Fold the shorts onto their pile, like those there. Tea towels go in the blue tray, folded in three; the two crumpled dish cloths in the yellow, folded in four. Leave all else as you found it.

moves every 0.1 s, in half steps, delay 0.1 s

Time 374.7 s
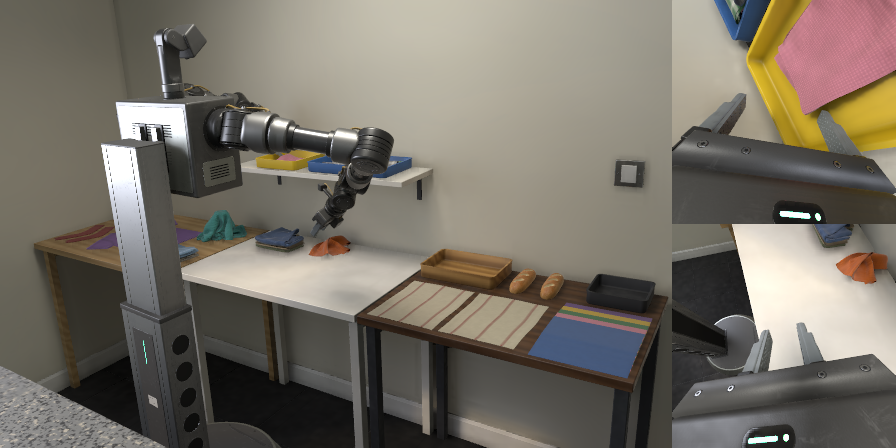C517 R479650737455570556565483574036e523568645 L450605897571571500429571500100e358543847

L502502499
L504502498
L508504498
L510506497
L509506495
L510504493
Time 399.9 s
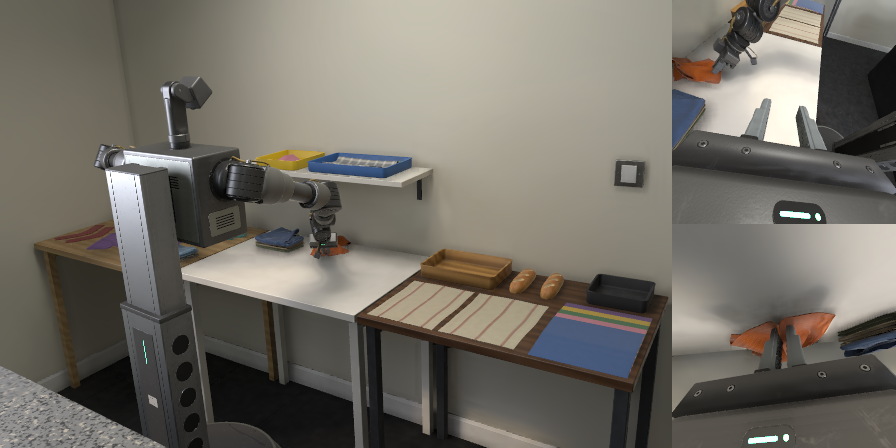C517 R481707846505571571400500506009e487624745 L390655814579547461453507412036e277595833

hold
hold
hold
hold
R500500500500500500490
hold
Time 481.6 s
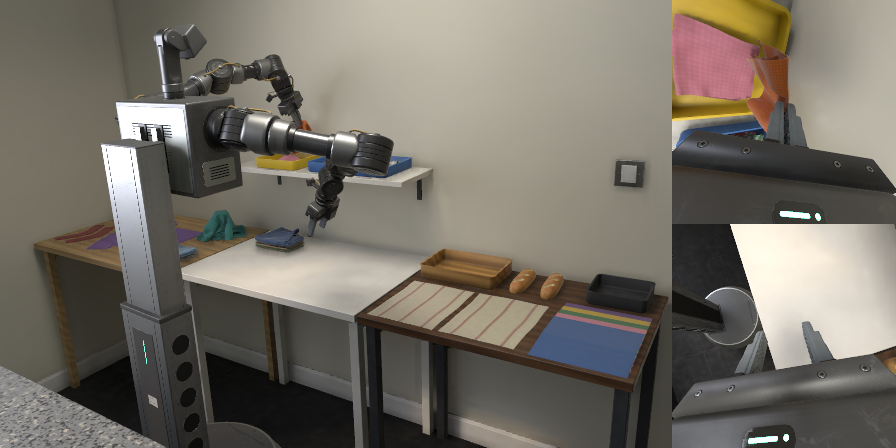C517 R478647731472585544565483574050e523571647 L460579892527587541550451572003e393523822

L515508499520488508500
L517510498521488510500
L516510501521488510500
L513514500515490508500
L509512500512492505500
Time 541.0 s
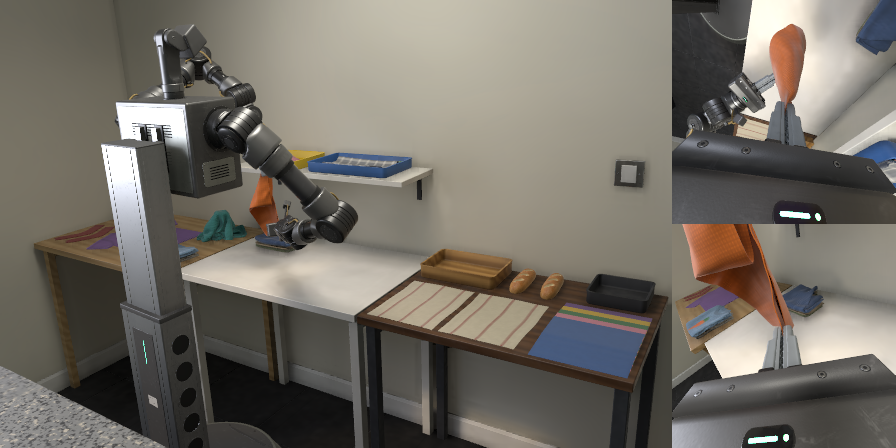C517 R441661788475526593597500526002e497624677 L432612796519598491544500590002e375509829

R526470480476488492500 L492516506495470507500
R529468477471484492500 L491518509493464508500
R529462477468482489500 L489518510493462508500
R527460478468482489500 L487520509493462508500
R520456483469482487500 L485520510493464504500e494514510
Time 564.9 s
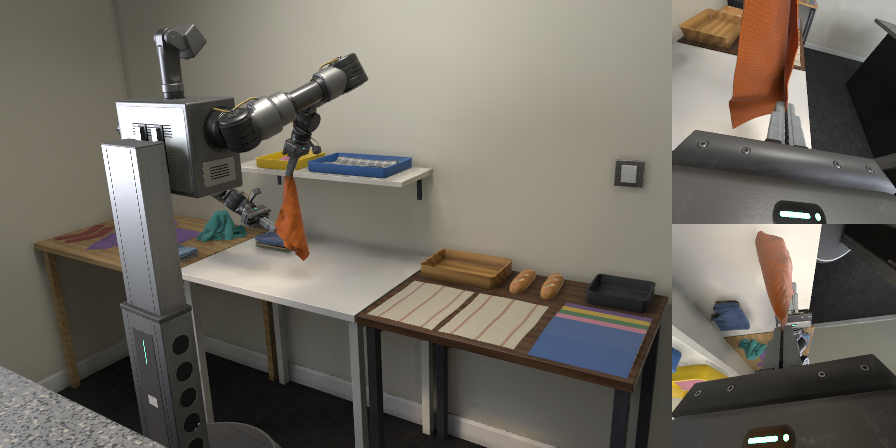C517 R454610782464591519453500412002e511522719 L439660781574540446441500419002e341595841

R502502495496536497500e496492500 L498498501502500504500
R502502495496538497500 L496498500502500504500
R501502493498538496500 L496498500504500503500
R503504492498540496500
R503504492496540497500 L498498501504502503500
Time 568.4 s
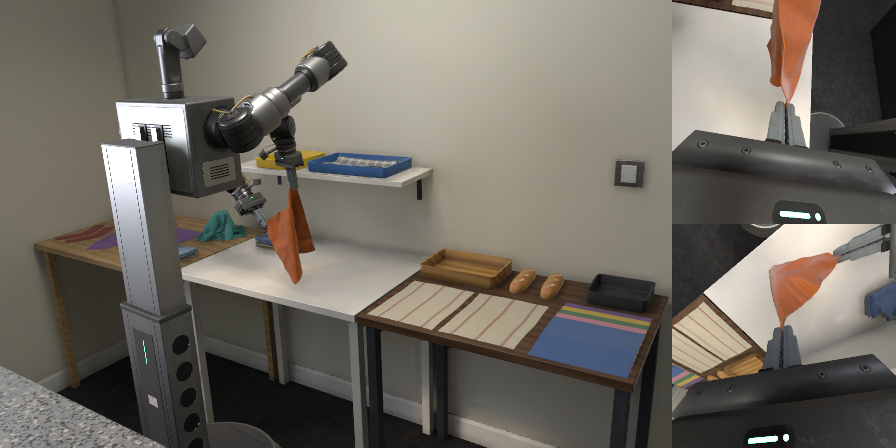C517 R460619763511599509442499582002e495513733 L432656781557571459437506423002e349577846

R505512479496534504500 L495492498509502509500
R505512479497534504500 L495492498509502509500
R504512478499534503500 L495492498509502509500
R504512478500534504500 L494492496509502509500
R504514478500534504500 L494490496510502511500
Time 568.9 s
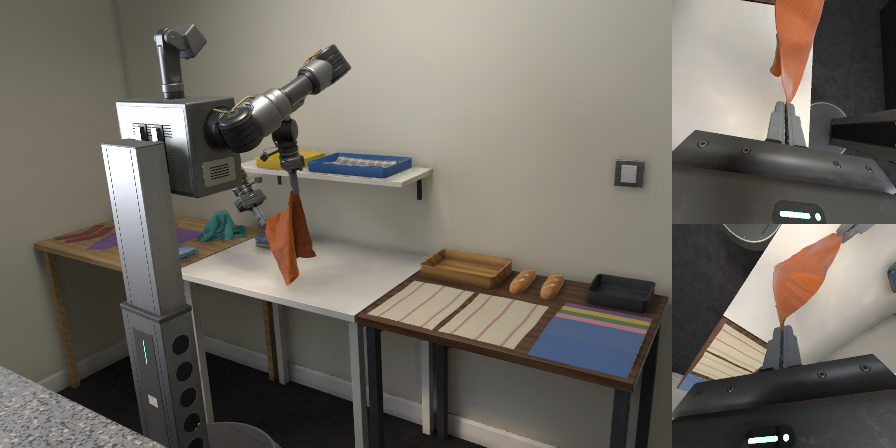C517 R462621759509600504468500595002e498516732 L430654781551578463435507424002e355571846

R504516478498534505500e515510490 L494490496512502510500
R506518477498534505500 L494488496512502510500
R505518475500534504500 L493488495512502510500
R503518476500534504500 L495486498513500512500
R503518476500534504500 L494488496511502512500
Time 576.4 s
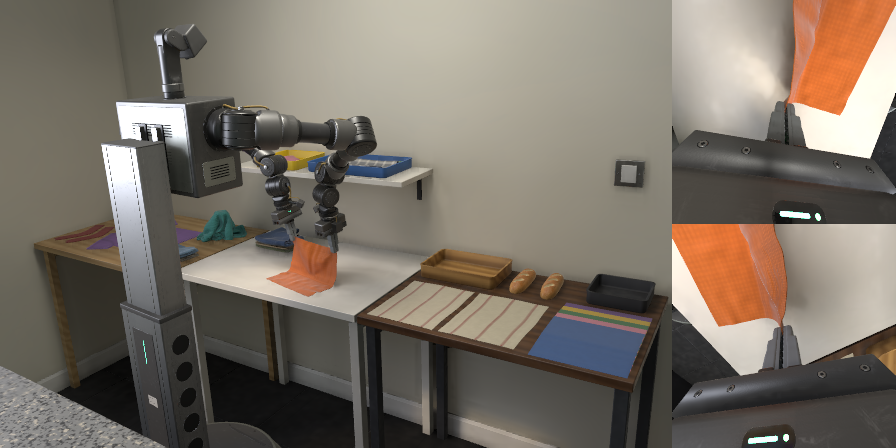C517 R492678762509599514572484568002e516569717 L453678803522598501429517432002e395572825

R477510480514500484500e501536484 L477510480513500487500
R473512478514500484500e498538487 L474512480515500486500
R473512478512502485500e492536497 L477514480513500487500
R477514480512502487500e491530500 L479514481512500487500e484534504
R478514482511500490500e490532498 L480516483510502488500e478542505
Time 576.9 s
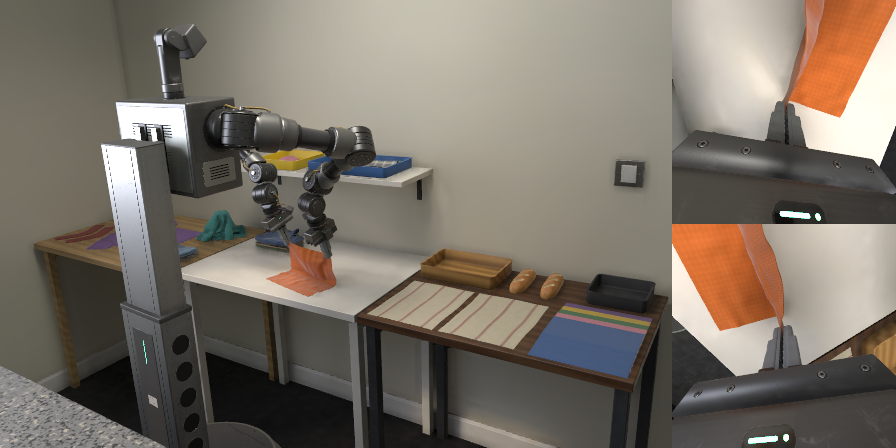C517 R486681757521595524569468565002e516576715 L447681799532594512431532435002e392575827

R480516483511500490500e492540488 L479516486510502488500e479538504
R479518481510500488500e489552483 L478518484510500488500
R482518482508500489500 L481518480509500491500
R480518483509500491500 L484518481509500491500e482540496
R481518485509502491500 L483518484509502491500e472546498
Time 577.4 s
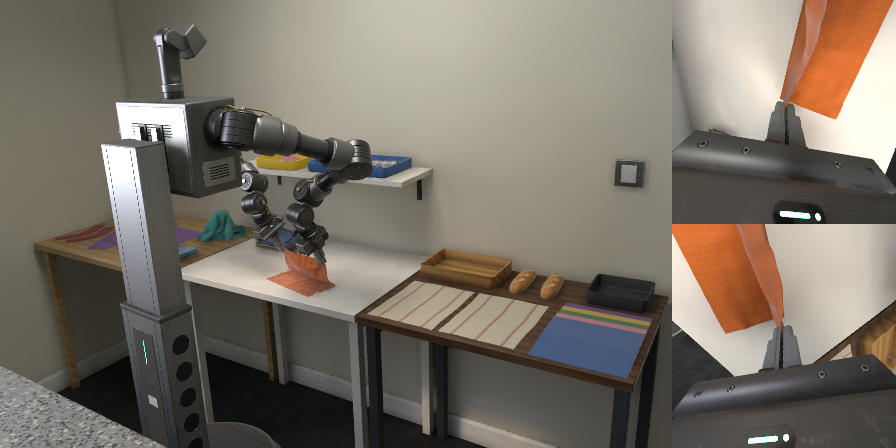C517 R481685753529590532566457562002e513586713 L442685795540589519434543438002e388583827

R480522483509502491500 L479520486507500492500
R481522485507500492500 L480520488507500492500
R483522484507500492500 L481522485507500492500e481538494
R482522482507500492500 L485524483509502491500e475542495
R482524482509500491500 L482526482509502491500e479538493
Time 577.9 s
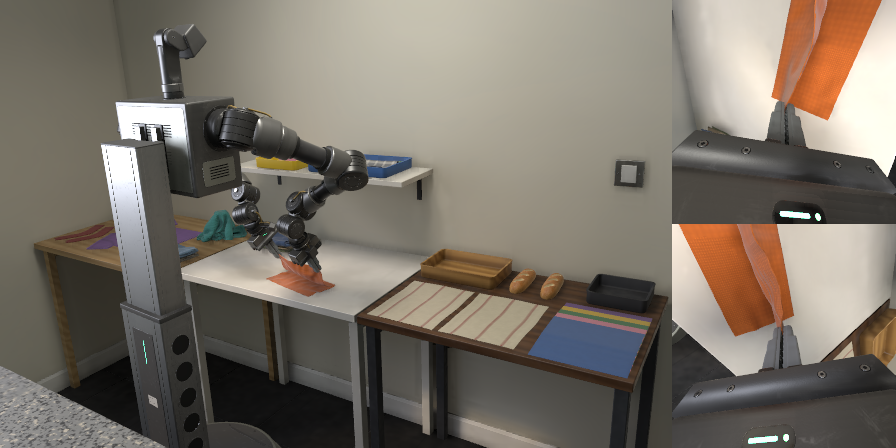C517 R477690749536586537563448558002e510594712 L438690791546585524437551442002e383593826

R480526483509500491500 L481526485509500491500e486532489
R481528485507500492500 L481528485506500490500e487530488
R481530485507500492500 L484530486507500492500e491530487
R484530486506502495500 L484528486505502493500e495526485
R487528487504502496500 L487526487504500496500e501522484
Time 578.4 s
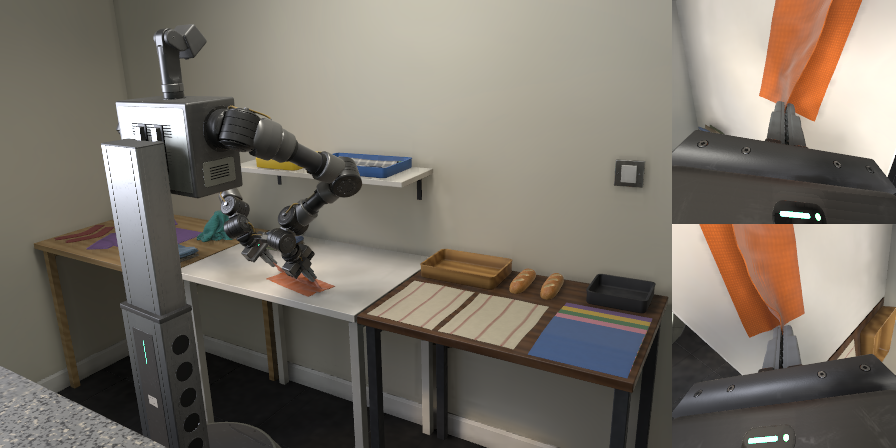C517 R472697745542580543559440554002e504600717 L434697787552580529440559446002e379602824

R490524489503500496500 L487524488503500496500e502518486
R488524490 L491524491e502518486
R492520493 L494520492e496516488
R495518494 L495518494e493516490
R496514496 L496514496e492514493
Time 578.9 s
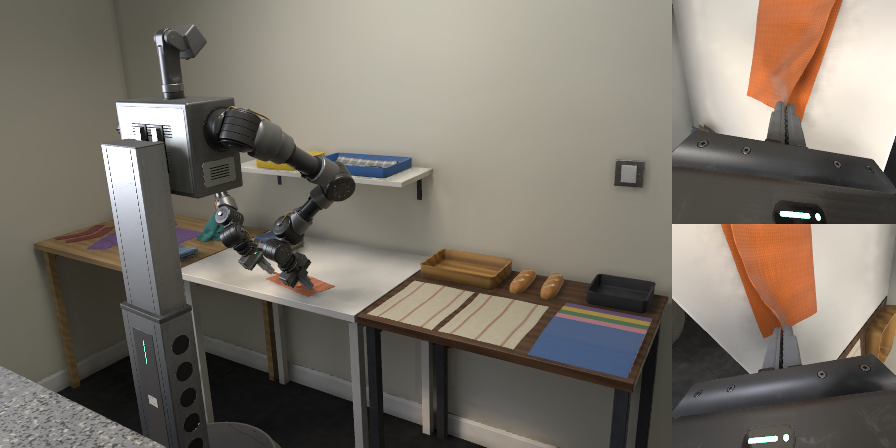C517 R470703743543579544558438553002e498604722 L431703785554578531442561447002e378607820

Le494508496
L499502498
hold
hold
hold
R497500499 L496500502502500499500
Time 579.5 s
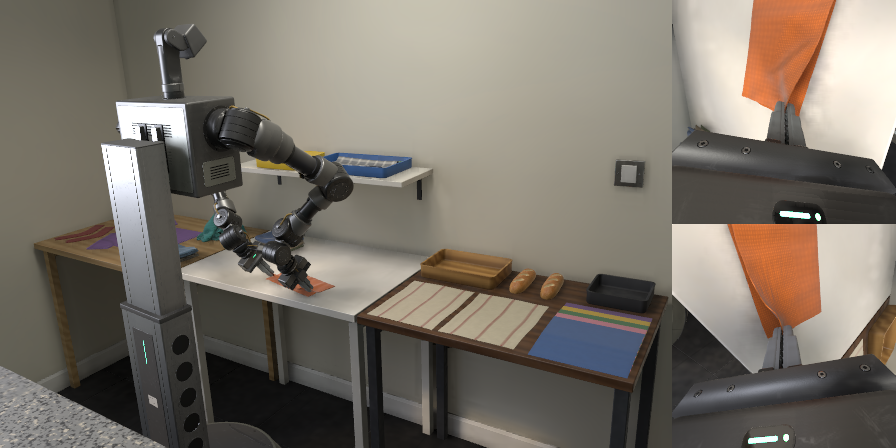C517 R469704742543579544558438553002e496605723 L431704784554578530441561447002e377608819

L495502503e495504503
R496502497 L493502504e488506504
R498502496500502500510 L493502504499500498510e486508503
R498500496500502500507 L496500500499500498507e487506502
L496500500e489506501
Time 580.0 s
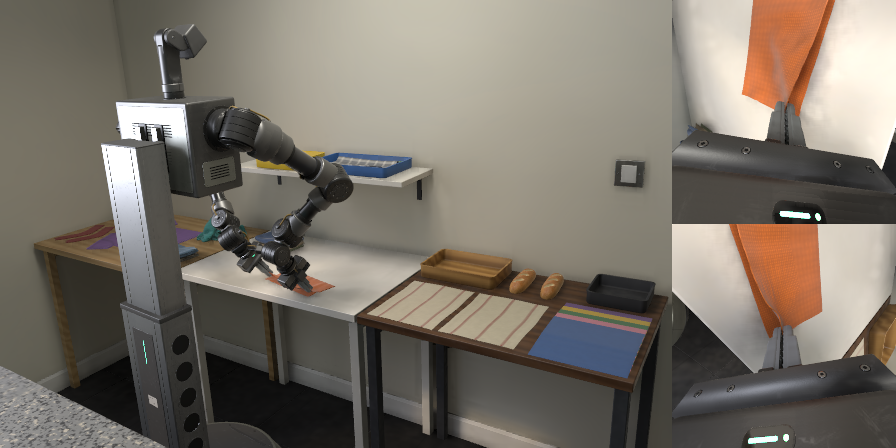C517 R469705742543579544559439553002e496606722 L430705785555578531442562447002e375609820

Le494504501
R499500498502500499506 L500498500502500499506
hold
R497498499500500500512 L499498498500500500512e489506501
R497496499 L497496499e482508505
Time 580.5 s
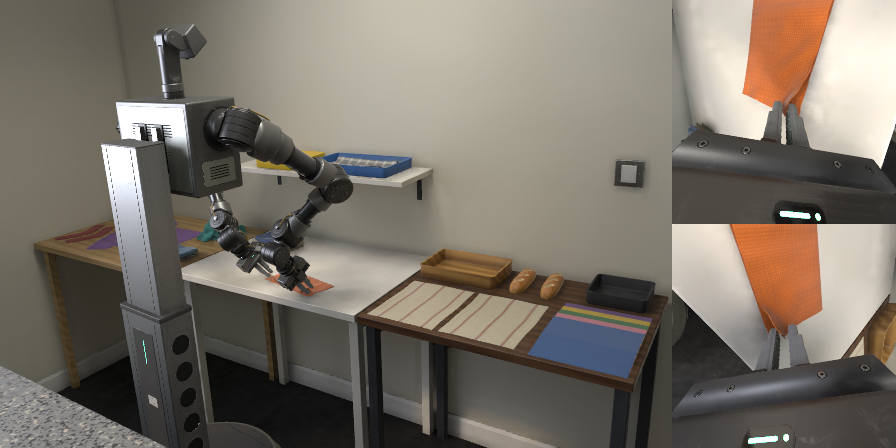C517 R468705742544578544558438552020e496606722 L429705785555578531442562447014e374610820

R496494497500500500510 L495496498500500500510e482508505
R496490496 L496490497
R495484494 L494484496
R494476492 L491476496
R493470490 L487472493
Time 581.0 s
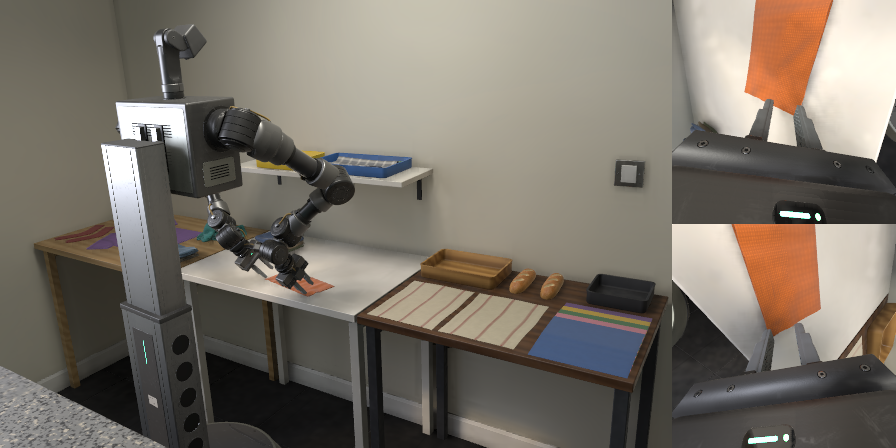C517 R467702741544579544558438553031e497607719 L428702784555578531442562447030e371611821

R491470491 L489470492
R493472495500498500516 L493470495500500500516
R496474502 L496474496498498501500
R499476512499494503500 L496478497496496502500
R501478520496490504500 L497480495495490503500
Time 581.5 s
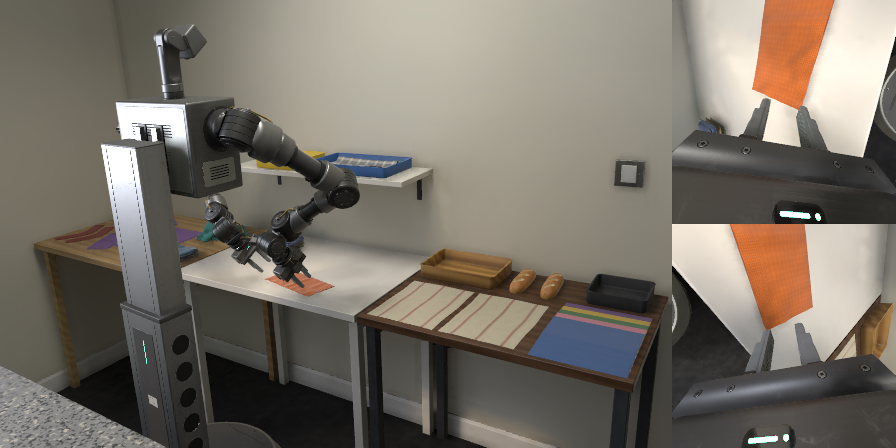C517 R466695740543579544558438553039e502608711 L426695783554578531442561446044e370608824

R504478529494486505500 L498478496493486504500
R505480536490482507500 L497480495489482505500
R506480542488478508500e517434547 L498480496487480505500
R506482548487474509500e517424547 L498480496487476505500
R506482553486470512500e522426529 L501480497485474505500
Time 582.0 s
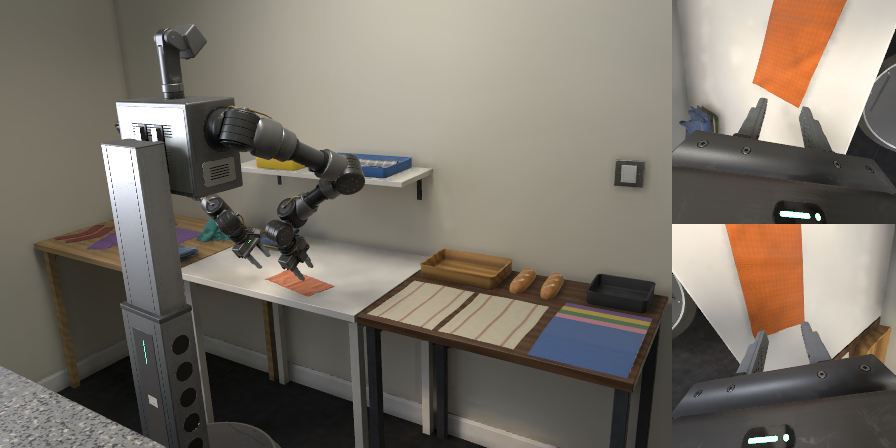C517 R467690748532584544552446566047e506598716 L425690781547583531448554434046e354619822

R506484555484468513500e525438510 L500482496484472508500
R506484555485468514500e523452497 L501482497484468508500
R504484556485468514500e519464493 L502482495483468506500
R503486555485466514500e514474493 L503486496483466506500
R501488555484464513500e508480498 L501488497482466509500
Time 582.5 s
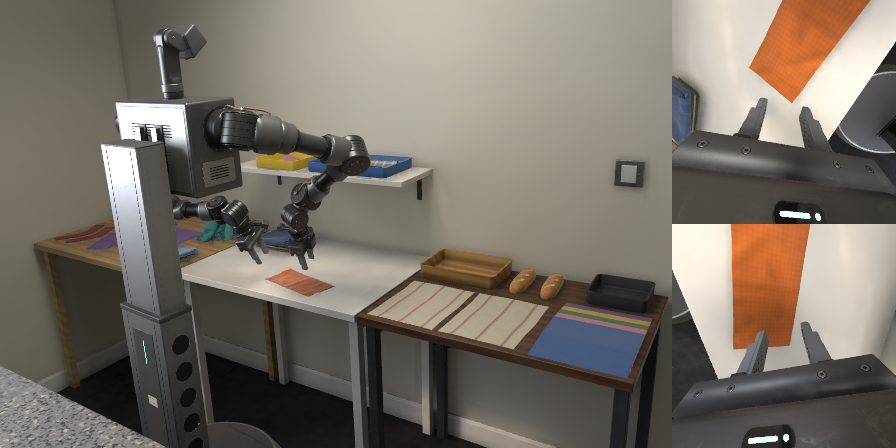C517 R468686762511592538537461584047e511584719 L425687780533590528463540416046e336639797

R498492548484466513500 L501490497484468508500
R495494543486468512500 L502492495484470508500
R491496540486470512500 L502494495485470505500
R488498538486468507500 L503498496486468503500
R484498535488468504500 L504500500490466498500
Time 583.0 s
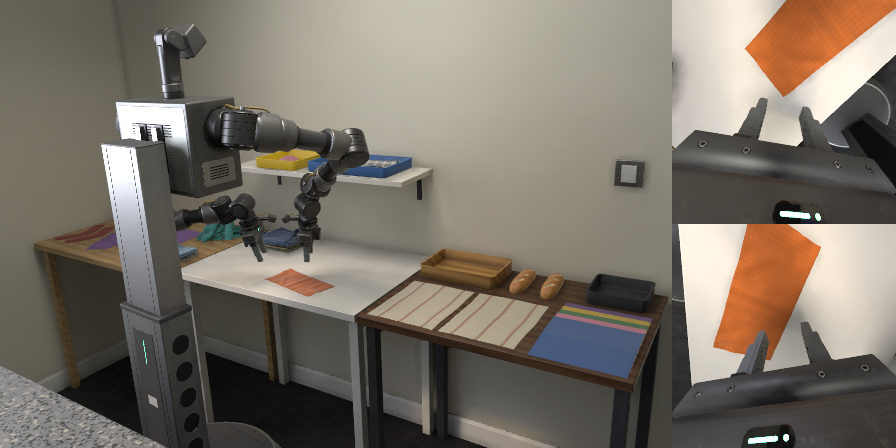C517 R467685773492596526515475596047e511579723 L425685779520596522486525404046e338646775

R481500534491466500500 L508500503492466497500
R478502536490462498500 L510500502491464496500
R475502539488460499500e456506551 L511500504489462496500
R473500540487460497500 L512502505488460495500
R471502539488462499500 L514502506488460495500
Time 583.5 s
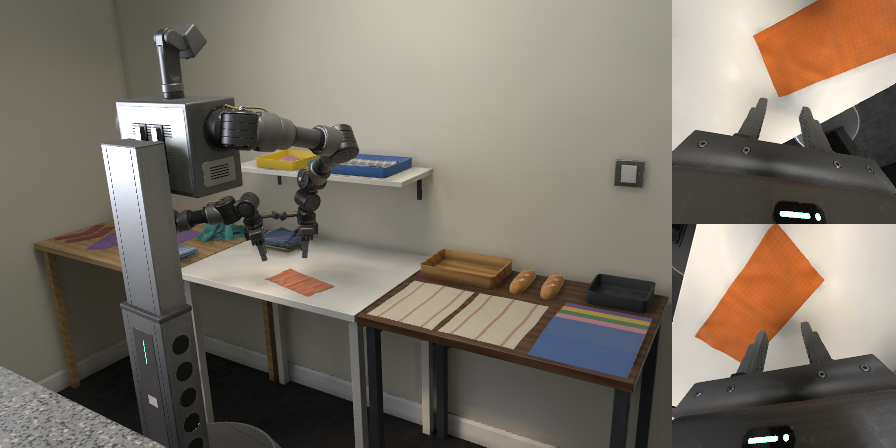C517 R462685782486598513484484597047e503577734 L427685780516597519516516403046e341647772

R470502538490460498500 L514502506489460496500
R472502537488462499500 L513502507489462496500
R472500537490462498500 L513500507491464496500
R474500533490466498500 L513502507491466496500
R473502531490468498500 L513500509492468497500
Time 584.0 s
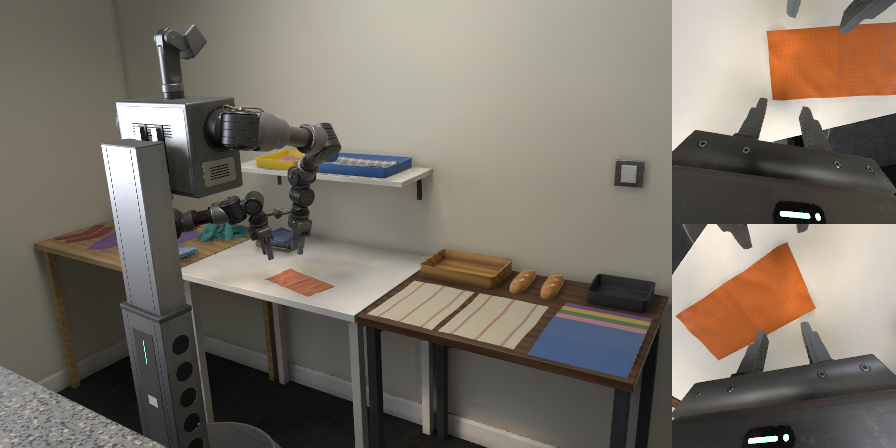C517 R455685791485599499453493588047e488576748 L430686782514598515547507412046e346647769

R479502529492472497500e435512535 L513500507492472497500
R480502526493474499500e441520525 L510500506494474496500
R485500519495480498500e453518517 L507502505496480497500
R487500513496484500500e459514516 L506500504497484499500
R493500508 L505500502497492499500
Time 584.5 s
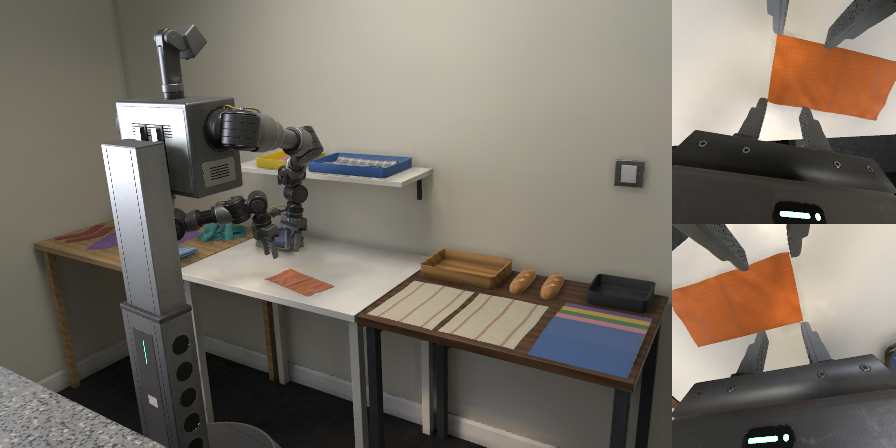C517 R450686797487599490435499576047e473579756 L433686783513598513565501424046e349646768

hold
hold
hold
R500504500 L499504498
R500518500e498518501 L498518501e500518500
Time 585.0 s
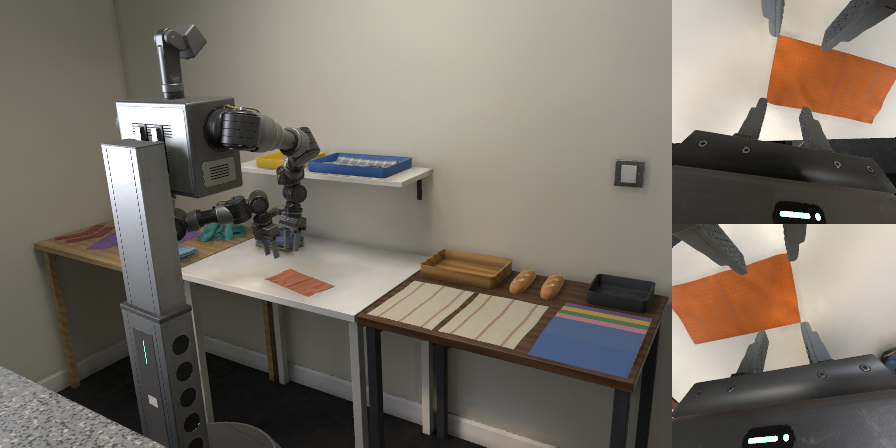C517 R450686798487599489433500574047e470580757 L433686783513598512567500426046e350646768

R500536500e498536501 L498536501e500536500
R500550500e498550501 L500550500e500548500
R500552500e496552500 L502552499e500548500
R500550500e497550499 L500548500e500546500
R499538498e503540501 L500536500e502546499
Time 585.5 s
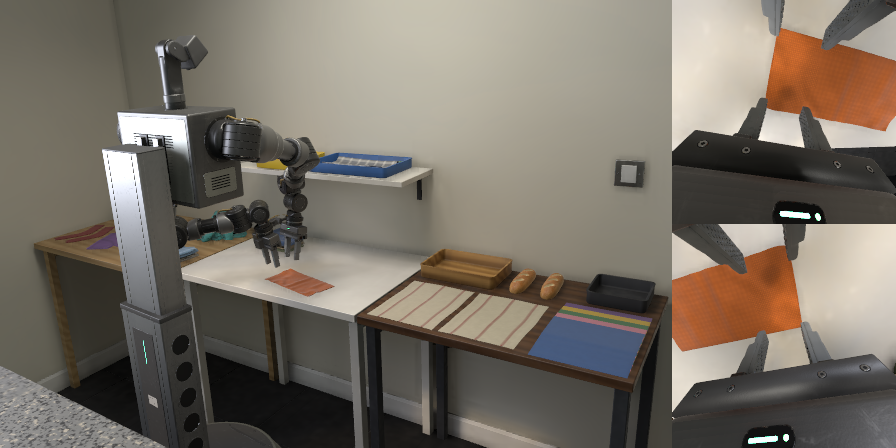C517 R450696798487598489433500574047e469588757 L433696783513598512567500426046e350654768

R500518500e505520502 L500518500e503530501
Re503506501 Le503512501
hold
hold
hold
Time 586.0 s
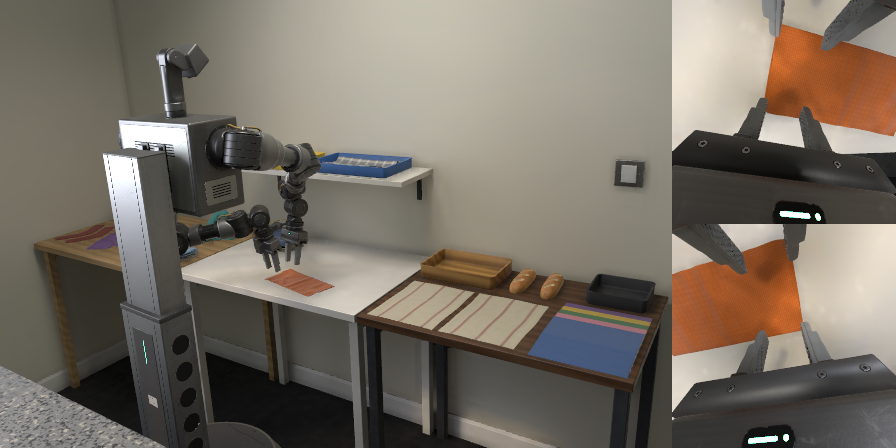C517 R450700798487599489433500574047e470593757 L433700783513598512567500426046e350660768

hold
R500508500500498500500 L499508498500498500500
R499516498 L498516496
R499524498501498497500e487526497 L496524493500496500500
R499526498501496497500e486530494 L496526493
R500524500e485528496 L496526493
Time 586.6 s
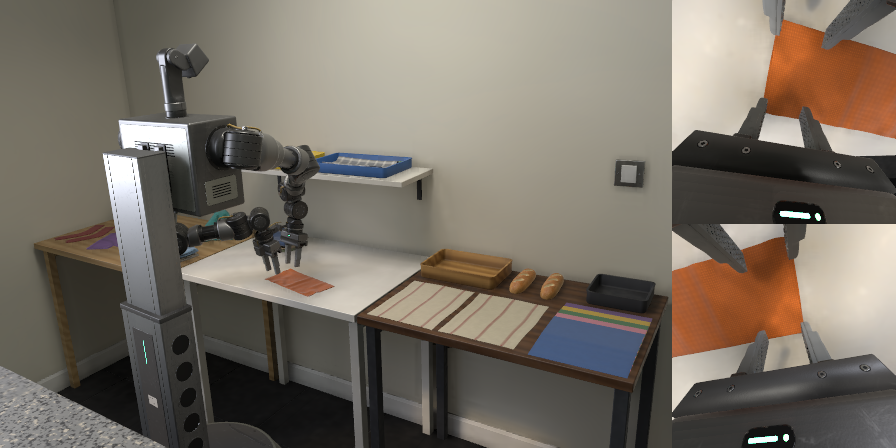C517 R450702798488599489432500574047e468596757 L433702783513598512568500427046e349660768

R499520498e487522497 L498520496500498500500
R498512501502498499500e492512497 L498512496
hold
hold
L500500500
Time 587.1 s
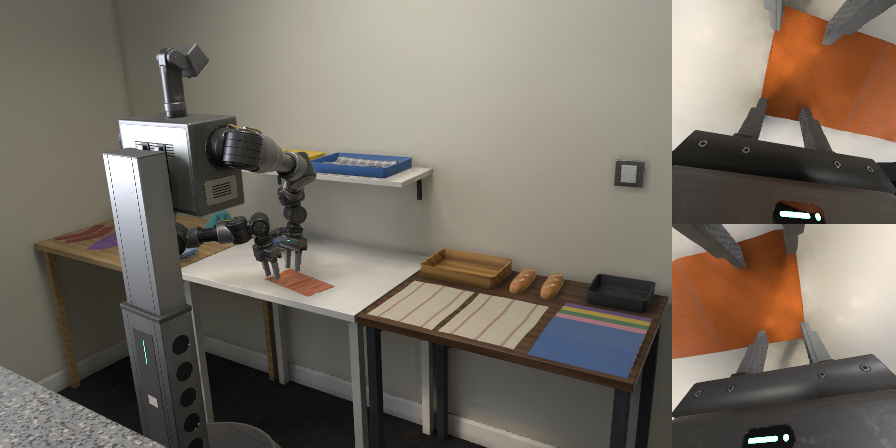C517 R449706798489599489431500572047e466600756 L432706782513598512569500428046e348660768

R502500499
R502502499 L502500499
R501504497 L504502498
R501504497 L505504497
L504502498
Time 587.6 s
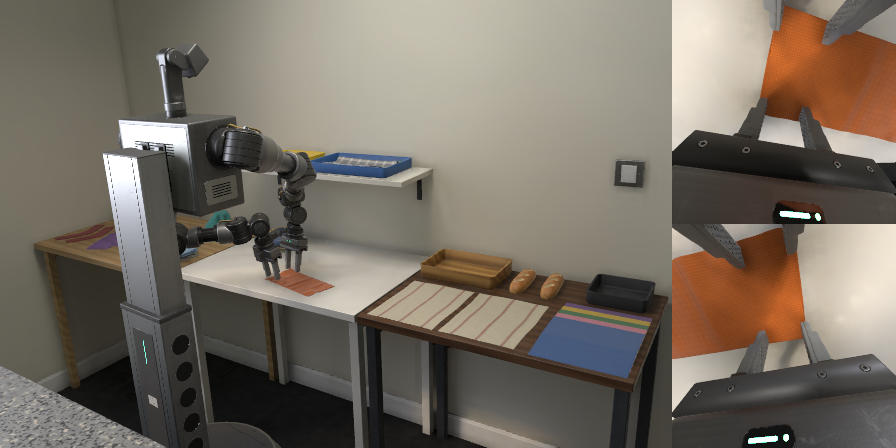C517 R450707798489599489431500572047e466601756 L433707781513598512569500428046e348660768

hold
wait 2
R499502498 L500502500
R499504498 L500504500
R499506498 L500506500
R500506500 L500506500
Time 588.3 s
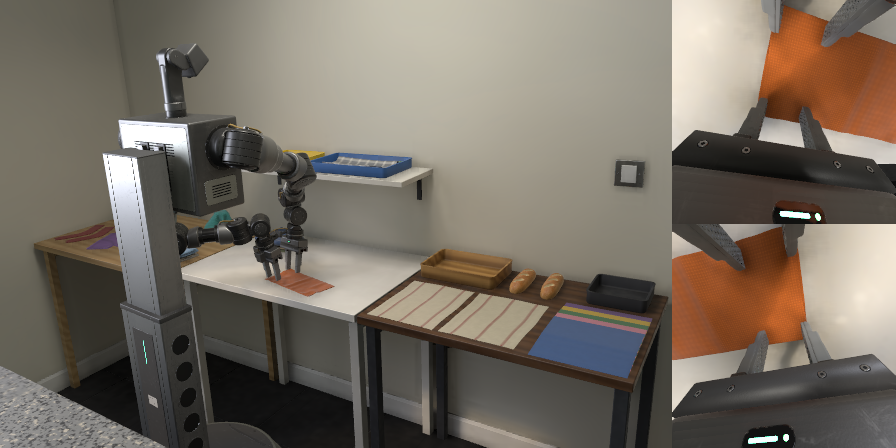C517 R450707797489599489431500572047e466601756 L433707781513598512569500428046e349660768

R500506500 L500506500
R499506498 L500506500
L500506500
R499504498 L503506501
R500506500 L501506502
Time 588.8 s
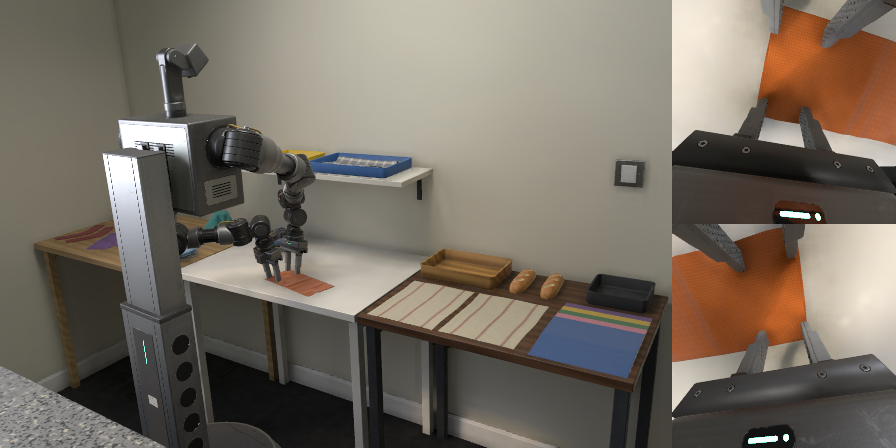C517 R449709797489599489431500572047e465602756 L433709781513598512569500428045e349660768

R500506500500500500495 L501506502500500500495
R500506500
hold
hold
R502504499
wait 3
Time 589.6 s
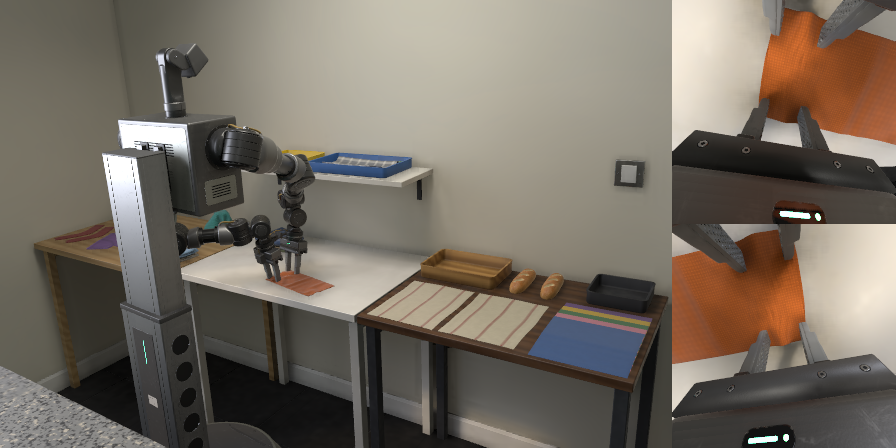C517 R449709797489599490431499572042e465602756 L433709781513598512569500428041e349660768

hold
hold
R502506499
hold
R502504499
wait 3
R502506499
hold
hold
R502504499
hold
hold
R502506499
hold
hold
R502504499
hold
hold
R502506499
hold
R502504499
hold
hold
R502506499
hold
hold
R502504499
L501508502
hold
R502506499 L500506500
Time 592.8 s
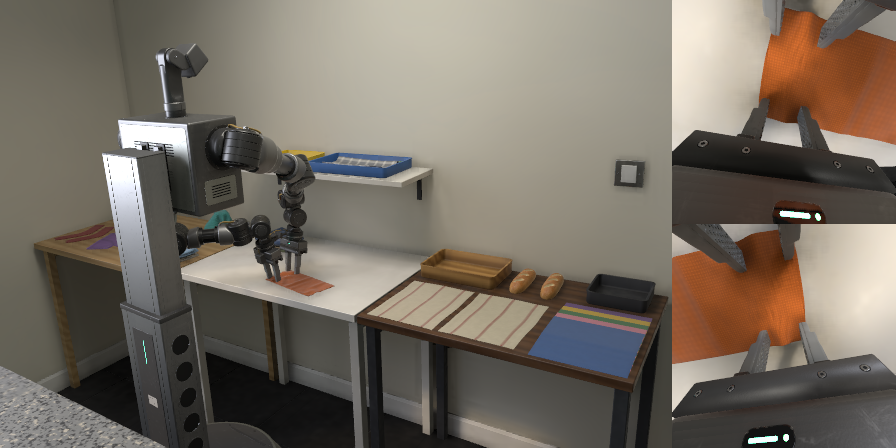C517 R449709797489599490431499572042e465602756 L433709781513598512569500428041e349660768

hold
hold
hold
R502504499
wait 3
R502506499
hold
hold
R502504499497500499493 L501506502501500502494
hold
L501506502500500500494
R502506499500500500500 L498506501
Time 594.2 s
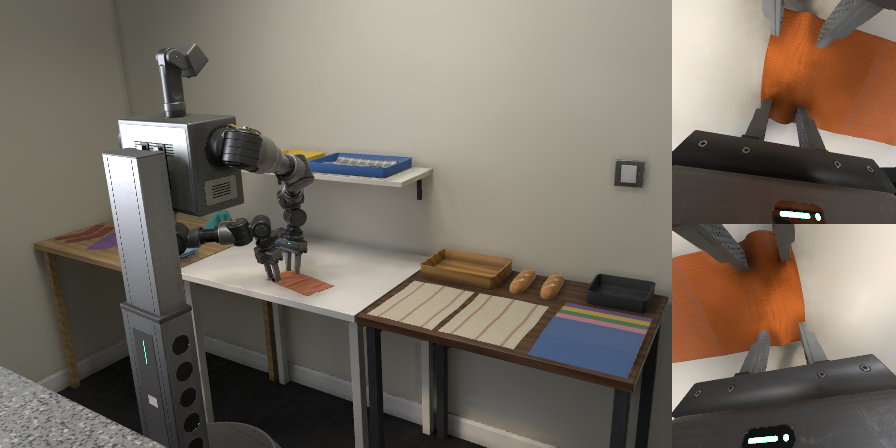C517 R449709797489599489431500572035e464603756 L434709781512598513569500428035e349660768

R501506497500500500494 L498506501500500500494
hold
R504504498499500498494 L500508500501500502493
hold
R502506499 L498506501
